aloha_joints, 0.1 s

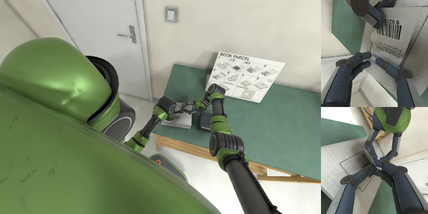R joints -28 42 42 23 -109 -80, 480 183 82, -59 69 -43, 15 61 78, 0, tips 0 -5 144, 12 5 146, -12 2 144. L joints 1 -17 126 8 -103 38, 438 250 54, 59 29 -75, -55 -54 -64, 9, tips 0 11 143, 12 -15 146, -12 -15 147. Torso joints 621. Base. Camera 83 44 809, 37 32 -87, 65 -76 0
[0.010, -0.295, 2.196, 0.132, -1.798, 0.672, 0.07, 0.000, 0.011, 0.143, 0.012, -0.015, 0.146, -0.012, -0.015, 0.147, -0.497, 0.733, 0.725, 0.410, -1.896, -1.394, 0.00, 0.000, -0.005, 0.144, 0.012, 0.005, 0.146, -0.012, 0.002, 0.144, 0.621, 0.000, 0.000, 0.000]

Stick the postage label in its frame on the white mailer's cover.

[0.012, -0.295, 2.188, 0.131, -1.793, 0.668, 0.15, 0.000, 0.022, 0.147, 0.012, -0.015, 0.147, -0.012, -0.016, 0.146, -0.496, 0.734, 0.724, 0.409, -1.896, -1.396, 0.00, 0.000, 0.002, 0.141, 0.012, -0.002, 0.142, -0.012, -0.005, 0.141, 0.621, 0.000, 0.000, 0.000]
